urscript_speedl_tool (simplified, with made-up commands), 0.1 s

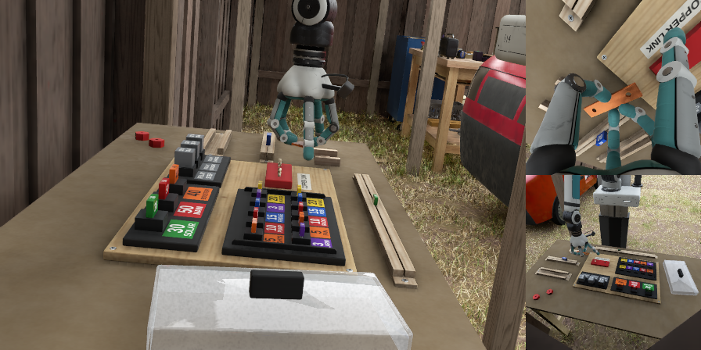R 90 247 1141, -1 100 -3, -97 0 23, 19, tips 0 -19 133, 100 -32 140, 9 14 132, -10 15 132, -94 -31 144. Base. Camera 1153, 2 26 96, 100 -8 0

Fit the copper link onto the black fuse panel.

speedl(in_tool([0.094, 0.011, -0.042, 0.00, 0.00, 0.00]), a=5)
rq_move(248)
set_thumb([0.000, 0.000, 0.000])
set_index([0.000, 0.000, 0.000])
set_middle([0.000, 0.000, 0.000])
set_ring([0.000, 0.000, 0.000])
set_little([0.000, 0.000, 0.000])
set_base([0.000, 0.000, 0.00])
